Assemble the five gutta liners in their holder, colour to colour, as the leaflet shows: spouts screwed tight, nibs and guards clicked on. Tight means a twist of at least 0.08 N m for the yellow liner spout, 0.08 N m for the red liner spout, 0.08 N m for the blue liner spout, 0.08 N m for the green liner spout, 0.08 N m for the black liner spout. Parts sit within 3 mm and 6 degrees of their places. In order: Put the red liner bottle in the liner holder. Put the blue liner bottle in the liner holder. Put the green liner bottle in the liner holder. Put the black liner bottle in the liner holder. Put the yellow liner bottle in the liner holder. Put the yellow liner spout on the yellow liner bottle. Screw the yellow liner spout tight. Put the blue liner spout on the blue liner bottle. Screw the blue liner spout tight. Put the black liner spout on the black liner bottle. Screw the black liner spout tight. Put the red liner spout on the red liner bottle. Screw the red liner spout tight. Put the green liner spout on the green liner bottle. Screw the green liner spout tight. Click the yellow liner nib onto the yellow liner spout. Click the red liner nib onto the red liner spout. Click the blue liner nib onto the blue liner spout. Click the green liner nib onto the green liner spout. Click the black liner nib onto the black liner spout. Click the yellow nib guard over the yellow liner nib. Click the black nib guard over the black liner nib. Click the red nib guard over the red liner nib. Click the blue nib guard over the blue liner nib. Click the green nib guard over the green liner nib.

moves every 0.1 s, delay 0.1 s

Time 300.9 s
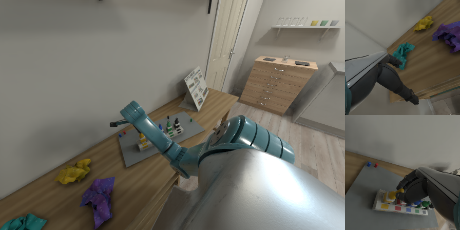C537 R458612362500600500486500599004t515536624i524557625m506555625e514608313 L415614228505600497587494450096t515512623i521394624m504394625e458616174 E440538

R500496500
R500496500
hold
hold
hold
hold
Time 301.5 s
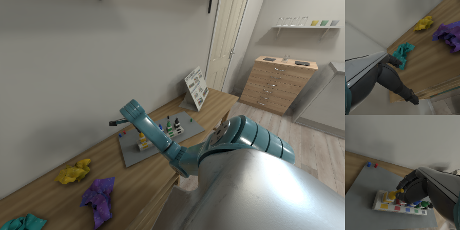C537 R458611362501600500486500599005t515536624i524557625m506556625e513608313 L415614227505600497587494450096t515512623i521394624m504394625e458616174 E440538

hold
Rt499510496
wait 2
R500501500
R500502500t500508498i499496499m500497499
R500502500t500503500i500499500m500499500
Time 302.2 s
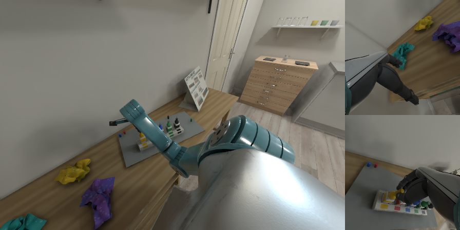C537 R458611362500600500486500599005t514536623i524556625m506556625e513608313 L415614227505600497587494450096t515512623i521394624m504394625e458616174 E440538

R500502500t500499500i500501500m500501500
Rt500499500i500501500m500501500
Rt500498500i500502500m500502500
Rt500498500i500503500m500503500
Rt500496500i500505500m500505500
hold
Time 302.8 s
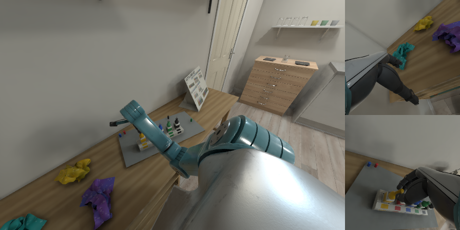C537 R458612362501600500486500599011t514533624i524560625m506559625e514608313 L415614227505600497587494450096t515512623i521394624m504394625e458616174 E440538

R500499500i500503500m500504500
R500493500t501499500i500502500m500503500
R500484500t501499500
R501472504e479492502
R504465508500501500500t500498500i500502500m500502500e460490487
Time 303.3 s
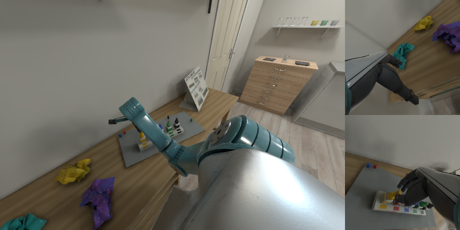C537 R458607362501600500486500599019t515530624i524564625m506564625e512607314 L415614227505600497587494450096t515512623i521394624m504394625e458616174 E440538

R511476520500505500500e468491490
R519494532500509500500e489493503
R524511541500513499500e506497511
R524519542500515500500e510499511
R522523540501515500500
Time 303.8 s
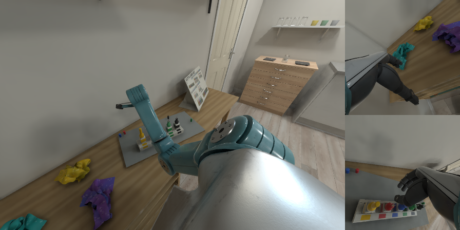C537 R466602376500600499500501600022t515529624i524566625m506566625e502603314 L415614227505600497587494450096t515512623i521394624m504394625e458616174 E440538

R522524540501515500500
R523524540501514500500
R523524541501512500500
R522524541501507500500
R523524540
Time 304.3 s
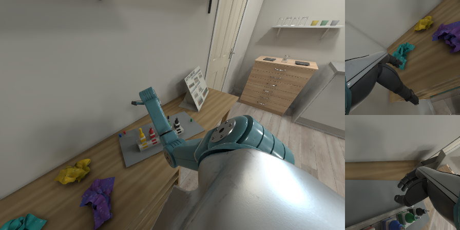C537 R478614397500600499524501597022t515528624i524566625m506566625e507602320 L415614227505600497587494450096t515512623i521394624m504394625e458616174 E440538

R523524540
R523524540
R521523538
R519520534
R514515526
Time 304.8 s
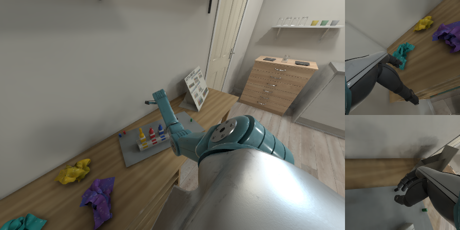C537 R489626417500600499525501597022t515528624i524566625m506566625e513597329 L415614227505600497587494450096t515512623i521394624m504394625e458616174 E440538

R510510517
R505505509
R502502504
hold
hold
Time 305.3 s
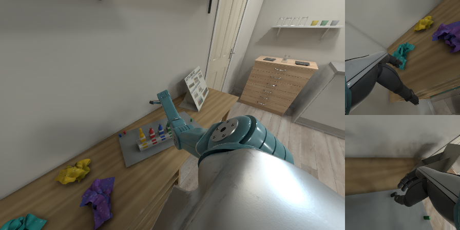C537 R493630424500600500524500597022t515528624i524566625m506566625e515593333 L415614227505600497587494450096t515512623i521394624m504394625e458616174 E440538

hold
R500501500
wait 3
R500506500
R500513500
R500518500
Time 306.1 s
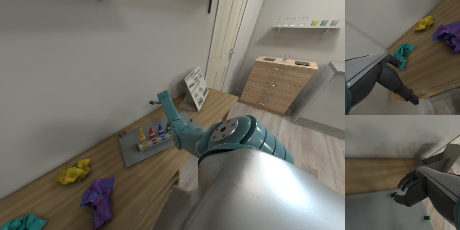C537 R493631424500600500524500597022t515528624i524566625m506566625e515594333 L415614227505600497587494450096t515512623i521394624m504394625e458616174 E440538

R500518500t500502500i500498500m500497500
R500514500t500504500i500495500m500495500
R500510500
R500505500t500504500i500495500m500495500
R500503500t500503500i500495500m500495500
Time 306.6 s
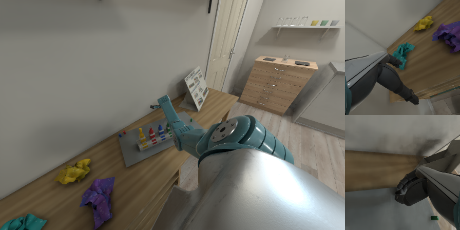C537 R493639424500600500524500597015t515531624i524562625m506562625e515594333 L415614227505600497587494450096t515512623i521394624m504394625e458616174 E440538

Rt500503500i500495500
Rt500503500i500497500
Rt500501500
Rt501503499i499498499m500498499
Rt501508497i499496498m500496498
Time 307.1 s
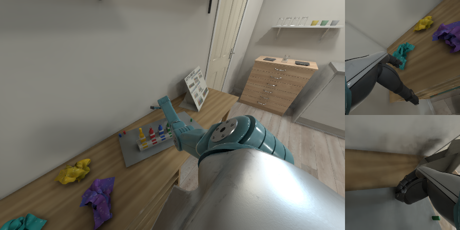C537 R493640424500600500524500597008t515534624i524557626m506557625e515594333 L415614227505600497587494450096t515512623i521394624m504394625e458616174 E440538

Rt501512496i499494498m500494497
R500499500
R500493500i499494498
R501484499m499494498
R502473496500501500500
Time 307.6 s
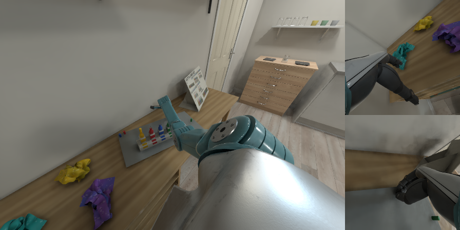C537 R493638424500600500524500597005t515536623i524556625m507556625e515594333 L415614227505600497587494450096t515512623i521394624m504394625e458616174 E440538

R504465492500502500500
R507462483499503500500
R511463475499504500500
R514468467499504500500
R517472463500504499500
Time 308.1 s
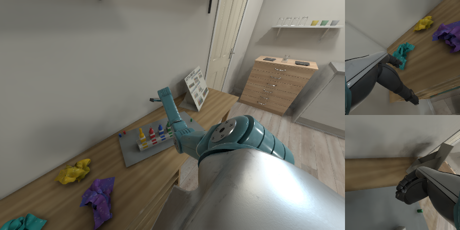C537 R496621418500600500528500596004t515536623i524556625m506555625e516597330 L415614227505600497587494450096t515512623i521394624m504394625e458616174 E440538

R518475460499505499500
R518476461499505500500
R516479463499504500500
R515483467499503499500e509507492
R511491476499503499500
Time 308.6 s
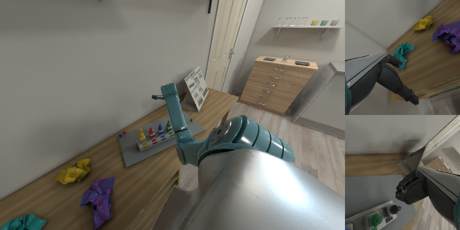C537 R505608398499600501535499594004t515536623i524556625m506555625e519604322 L415614227505600497587494450096t515512623i521394624m504394625e458616174 E440538

R507498485
R503502492
hold
R500500500499500500500
R500500500
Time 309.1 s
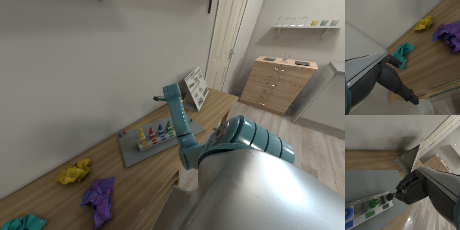C537 R508606391500600500538500593004t515536623i524556625m506555625e522606319 L415614227505600497587494450096t515512623i521394624m504394625e458616174 E440538

hold
hold
hold
R501502501
R501505501
R501507501
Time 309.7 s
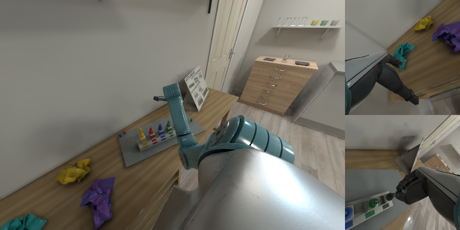C537 R508606391500600500538500593004t515536623i524556625m506555625e522606320 L415614227505600497587494450096t515512623i521394624m504394625e458616174 E440538

R500508500
R500509500
R500511500
R500511500
R500510500
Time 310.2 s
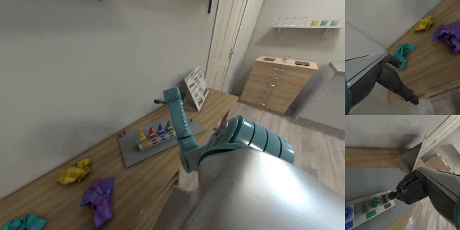C537 R508611391500600500538500593004t515536623i524556625m506555625e523608317 L415614227505600497587494450096t515512623i521394624m504394625e458616174 E440538

R500506500
R500504500
R500500500
R500496500
R500496500
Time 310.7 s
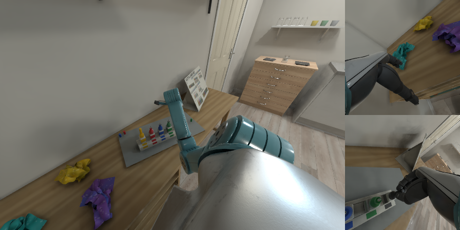C537 R508612391500600500538500593004t515536623i524555625m506555625e523608316 L415614227505600497587494450096t515512623i521394624m504394625e458616174 E440538

hold
hold
R500499500
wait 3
R500501500
R500502500t501508498i499496499m500496498
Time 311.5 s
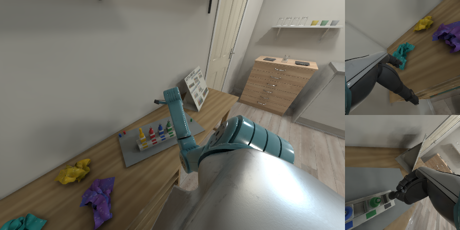C537 R508611391500600500538500593004t515536624i524555625m506555625e523608317 L415614227505600497587494450096t515512623i521394624m504394625e458616174 E440538

Rt500503499i500499499m500499499
R500501500t500499500i500501500m500501500
R500501500t500499500i500501500m500501500
Rt500498500i500502500m500502500
Rt500498500i500502500m500502500
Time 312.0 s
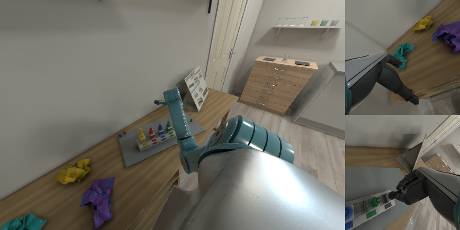C537 R508612391500600500538500593008t515534624i524557625m506557625e523608317 L415614227505600497587494450096t515512623i521394624m504394625e458616174 E440538

Rt500495500i500506500m500507500
hold
R500499500t500498500i500505500
R500492500
R499483500t501500500
R495472500500498500500e489490514
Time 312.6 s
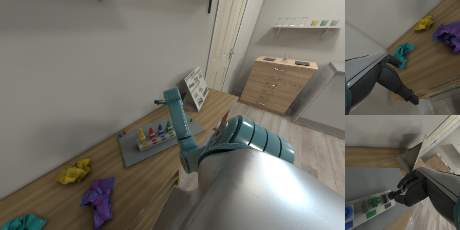C537 R508610391500600500538500593019t515530624i524564625m506564625e523608317 L415614227505600497587494450096t515512623i521394624m504394625e458616174 E440538

R489465499500495500500t500498500i500502500m500502500e474486514
R474475498500491500500e461488503
R459493496500487500500e464493493
R451508496500486500500e477499488
R450516496500486500500e490502490
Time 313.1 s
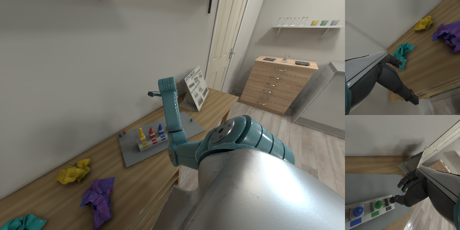C537 R498599390500600500526500597022t515528624i524566625m506566625e509602320 L415614227505600497587494450096t515512623i521394624m504394625e458616174 E440538

R451520496500486500500e493503490
R451522496500486500500e491502489
R450522496500487501500e489500490
R450521496500487501500e494499495
R450520496501486501500e503499505
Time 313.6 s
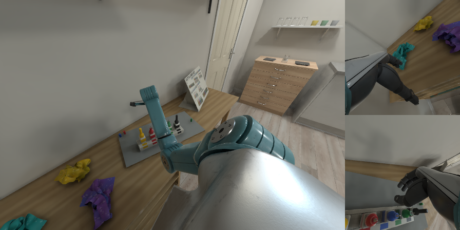C537 R473609388501600499502501600023t515528624i524566625m506566625e504603315 L415614227505600497587494450096t515512623i521394624m504394625e458616174 E440538

R451520496501486501500e508497512
R452522496500486500500e501495510
R451521496500486501500e491492505
R450521496500486501500e489490507
R451520496500486501500e487487508
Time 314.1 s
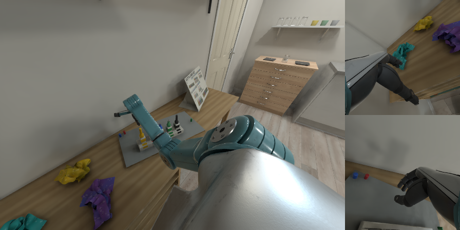C537 R447620385501600500477501597023t515528624i524566625m506566625e502600318 L415614227505600497587494450096t515512623i521394624m504394625e458616174 E440538

R455520497500487501500e484486506
R458518497500488501500
R467513497500491501500e486487505
R478508499500494501500e494490507
R490504501500497501500e499495506
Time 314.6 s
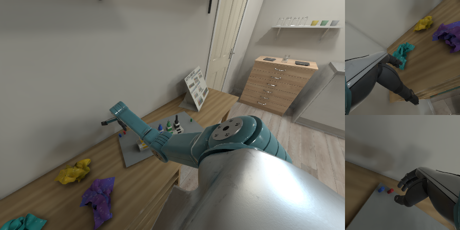C537 R424629383501600500457501590023t515528624i524566625m506566625e494593321 L415614227505600497587494450096t515512623i521394624m504394625e458616174 E440538

R496502500e500498502
hold
hold
hold
hold
hold
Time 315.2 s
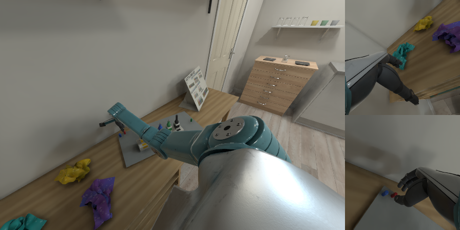C537 R421630383500600500454501589023t515528624i524566625m506566625e494591323 L415614227505600497587494450096t515512623i521394624m504394625e458616174 E440538

hold
hold
R500500501
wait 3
R501506500
R502513501
R502519501
R501518500t500502500i499498500m500498500
R500515500t500504500i499496500m500495500
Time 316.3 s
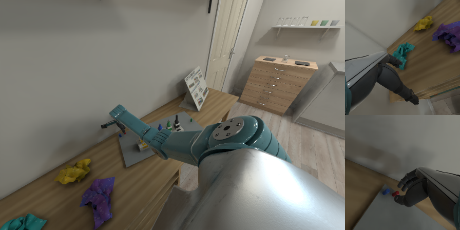C537 R422635384500600499454501589023t515528624i524566625m506566625e494592322 L415614227505600497587494450096t515512623i521394624m504394625e458616174 E440538

R500510500
R500506500t500503500i500496500m501495500
Rt500503500i500496500m501495500
Rm500495500
Rt500503500i500496500
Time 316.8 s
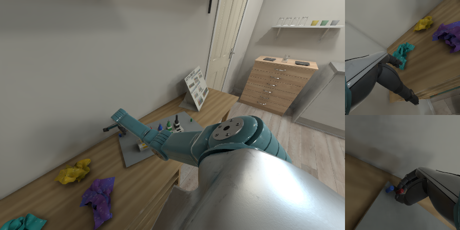C537 R422639384500600500454501589014t515532624i524561625m506560625e494592322 L415613227505600497587494450096t515512623i521394624m504394625e458616174 E440538

Rt500503500i500497500
Rt500501500
Rt500503499i500499499m500498499
R500496500t501508498i499497499m500496498
R501489500t502512496i499495498m500494497
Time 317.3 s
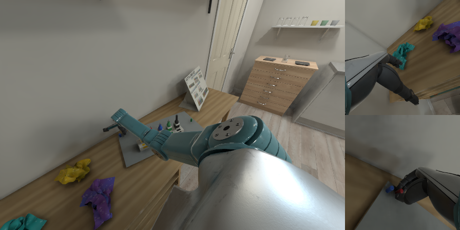C537 R422639384500600500454501589008t515534624i524558625m506556625e494592322 L415614227505600497587494450096t515512623i521394624m504394625e458616174 E440538

R505479498500501500500
R512469496500505500500t501508497i499494498m500495498
R521465494500508500500t500506498i499495498m500496499
R531465491500510500500t500507498i499494498
R538470488500511499500t501509497
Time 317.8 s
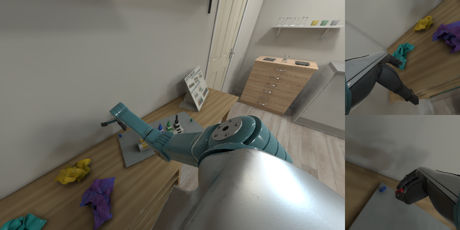C537 R427627382500600500460500592005t515536623i524558625m507554625e497595322 L415614227505600497587494450096t515512623i521394624m504394625e458616174 E440538

R542473487500512499500t501511497i499494498m499495498
R543474487499512499500
R543474487499512499500
R543475487499512499500
R543475486500512499500
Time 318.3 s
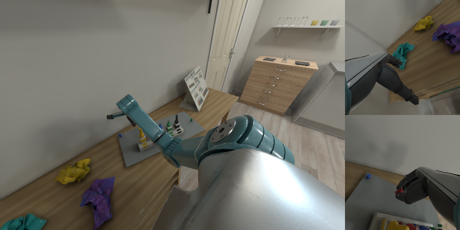C537 R448613376500600500479500598005t515536624i524557625m506554625e507602320 L415614227505600497587494450096t515512623i521394624m504394625e458616174 E440538

R542478487500511499500
R540483488500510500500e504507489
R532493491499508499500e492510477
R519504493499505499500e493509478
R509509497
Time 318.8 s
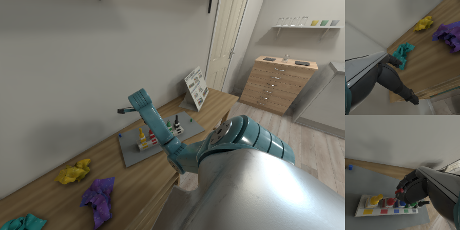C537 R468603370499600500497500600004t515536624i524557625m506554625e510606314 L415614227505600497587494450096t515512623i521394624m504394625e458616174 E440538

R503507499500501499500t502509497m500496498
R501503500t501507498i499496499m500497499
hold
hold
Rm500497498
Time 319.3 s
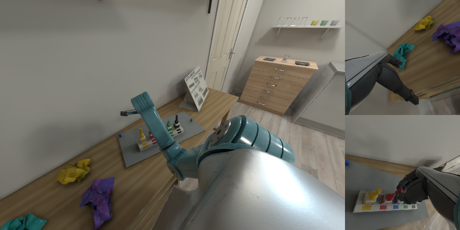C537 R471606369500600500499500600005t515536624i524558625m506554625e511608311 L415614227505600497587494450096t515512623i521394624m504394625e458616174 E440538

hold
hold
R501502500
R503504500
R503506500
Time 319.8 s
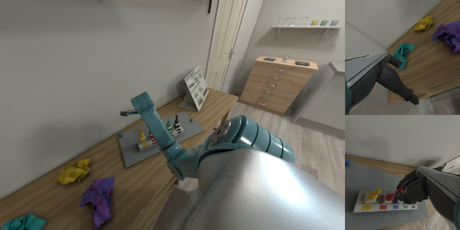C537 R471606369500600500499500600005t515536624i524558625m506554625e511608311 L415614227505600497587494450096t515512623i521394624m504394625e458616174 E440538

R501507500
R500510500
R500511500
R500511500
R500510500
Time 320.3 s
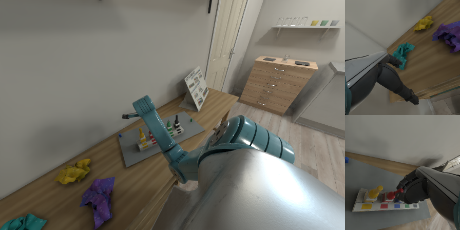C537 R471610369500600500499500600005t515536624i524558625m506554625e513610309 L415614227505600497587494450096t515512623i521394624m504394625e458616174 E440538

hold
Rt501508497i499495498
R500500500t501509497i499494498m500496499
R500496500t502511497i498493498
R500495500
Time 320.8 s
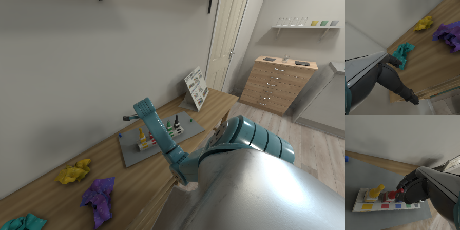C537 R471612369500600500499500600005t515536624i524557625m506554624e514610308 L415614228505600497587494450096t515512623i521394624m504394625e458616174 E440538

Rt501509497i499494498
Rt501507498i499495498m500497499
R500500500t501506498m500498499
Ri499496498
hold
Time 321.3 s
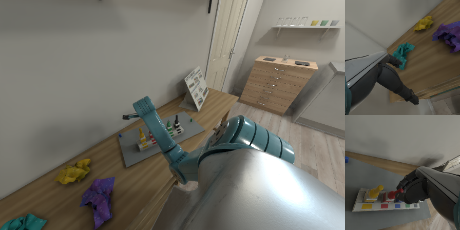C537 R471611369500600500499500600005t516535624i524558625m507554625e513610309 L415614227505600497587494450096t515512623i521394624m504394625e458616174 E440538

Rt501507498
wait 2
R500501500
R500502500t500506498i499496499
R500503500t500502500i500499500m500499500
Rt500499500i500501500m500501500
R500501500t500498500i500501500m500502500
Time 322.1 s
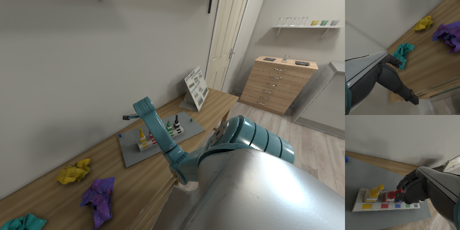C537 R471611369500600500499500600006t516535624i524558625m507554625e514610308 L415614227505600497587494450096t515512623i521394624m504394625e458616174 E440538

Rt500498500i500502500m500502500
Rt500498500i500503500m500503500
Rt500496500i500505500m500507500
Ri500504500m500508500
hold
R500495500
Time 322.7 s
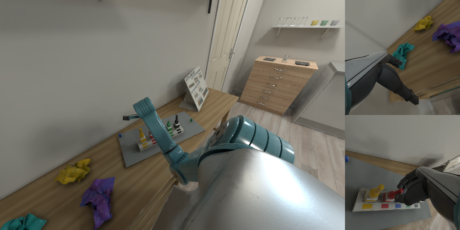C537 R471612369500600500499500600017t515530624i524563625m507561625e514610308 L415614227505600497587494450096t515512623i521394624m504394625e458616174 E440538

R500487500
R498476500
R495467501t500498500i500501500m500501500e471486507
R482474503500498500500i500502500e463485500
R467492505499495500500e469487497
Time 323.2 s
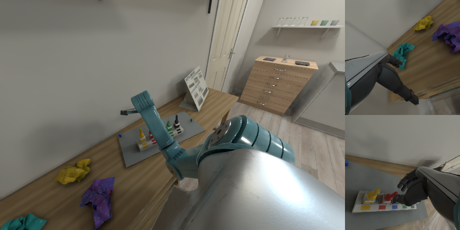C537 R470603369500600500499500600020t515529624i524564625m507565625e508607311 L415614227505600497587494450096t515512623i521394624m504394625e458616174 E440538

R459510506500492500500
R458521507500490500500
R458527506500490500500
R458528506501489500500e499497505
R458528506501489501500e506496516
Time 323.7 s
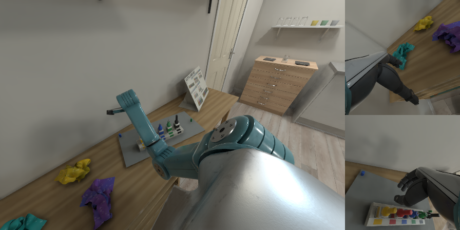C537 R451607372501600499486501599023t515528624i524566625m507565625e497602310 L415614227505600497587494450096t515512623i521394624m504394625e458616174 E440538

R459529507500490501500e508493523
R459529506500490501500e505489524
R459528506500490501500e497486518
R462527506500490502500
R465525506500491502500
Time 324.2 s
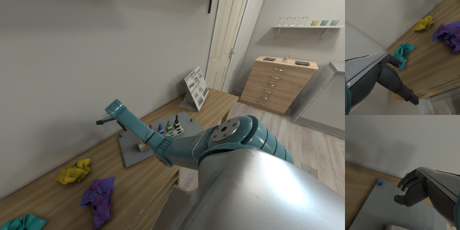C537 R430621375502600500468501595023t515528624i524566625m507565625e498597319 L415613227505600497587494450096t515512623i521394624m504394625e458616174 E440538

R473519504500493501500e489487506
R482513502500495501500e494489508
R491508502e498494505
R495504501500499501500
hold
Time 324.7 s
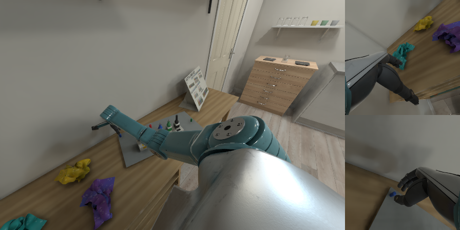C537 R417630377501600500458501591023t515528624i524566625m507565625e492591322 L415614227505600497587494450096t515512623i521394624m504394625e458616174 E440538

hold
hold
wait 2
R500507500
R501514499
R501519499
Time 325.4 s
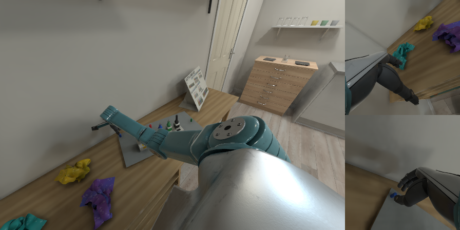C537 R417631377500600500457500590023t515528624i524566625m507565625e492591322 L415614227505600497587494450096t515512623i521394624m504394625e458616174 E440538

R500519499t500502500i500498500m500497500
R500515500t500504500i500496500m500495500
R500510500t500504500i500496500m500495500
R500505500t500504500i500495500m500495500
R500503500t500503500i500495500m500495500
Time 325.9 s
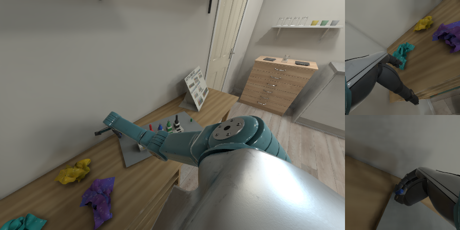C537 R417639377500600500457500590016t515531624i524563625m507561625e492592321 L415614227505600497587494450096t515512623i521394624m504394625e458616174 E440538

Rt500503500i500495500
Rt500503500i500496500
Rt500501500i499500500
Rt500504498i499499499m499497498
Rt500506498i499498499m499496498
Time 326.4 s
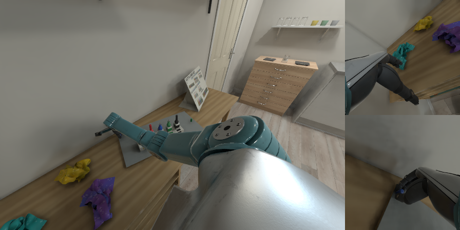C537 R417640377500600500457500590009t516533624i524557625m507557626e492592321 L415614227505600497587494450096t515512623i521394624m504394625e458616174 E440538

R501496500t500507498i500496499m499495498
R503488500t500507499
R510478500500502500500t500507498i499496499
R520470499500505500500m500496498
R532468499500508500500t500508498i499496499m500495498
